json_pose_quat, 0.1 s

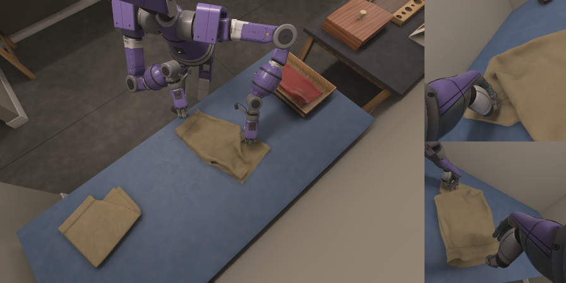R 344 119 123, 3 2 -100, 86 50 4, 44, tips 15 17 124, 21 76 125, 4 76 125, -13 77 122. L 374 464 23, 2 4 -100, -97 -22 -3, 0, tips 15 -46 121, 19 -58 125, 4 -54 124, -13 -51 122. Base. Camera 842 431 1059, -36 -13 -92, -27 96 -3
{"right": {"position": [0.344, 0.119, 0.123], "rotation": [0.010, 0.499, 0.867, 0.016], "gripper": 0.044, "thumb": [0.015, 0.017, 0.124], "index": [0.021, 0.076, 0.125], "middle": [0.004, 0.076, 0.125], "ring": [-0.013, 0.077, 0.122]}, "left": {"position": [0.374, 0.464, 0.023], "rotation": [0.023, -0.782, 0.623, 0.003], "gripper": 0.000, "thumb": [0.015, -0.046, 0.121], "index": [0.019, -0.058, 0.125], "middle": [0.004, -0.054, 0.124], "ring": [-0.013, -0.051, 0.122]}, "base": [0.000, 0.000, 0.000]}

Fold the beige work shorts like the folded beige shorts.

{"left": {"position": [0.375, 0.472, 0.038], "rotation": [0.027, -0.770, 0.637, 0.006], "thumb": [0.020, -0.074, 0.105], "index": [0.020, -0.034, 0.114], "middle": [0.005, -0.045, 0.120]}}
